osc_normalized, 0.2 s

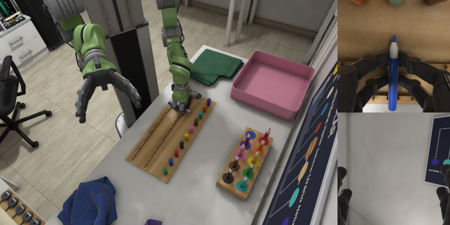R 535 -192 1184, 97 -11 -21, 9 99 -10, 126, tips 18 -74 147, 18 74 147, -18 74 147, -18 -74 147. L 347 108 787, -1 0 -100, 54 -84 -1, 11, tips 18 13 147, 18 -14 147, -18 -14 147, -18 13 147. Base. Camera 942 -183 1634, -57 21 -80, 43 90 -7

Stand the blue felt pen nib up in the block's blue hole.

[0.000, 0.000, 0.000, 0.000, 0.000, 0.000, -1.00, 0.000, 0.000, 0.000, 0.000, 0.000, 0.000, 0.000, 0.000, 0.000, 0.000, 0.000, 0.000, 0.002, -0.002, 0.069, 0.004, -0.005, 0.000, 1.00, 0.000, -0.012, -0.009, 0.000, 0.019, -0.010, 0.000, 0.018, -0.013, 0.000, -0.019, -0.012, 0.000, 0.000, 0.000]
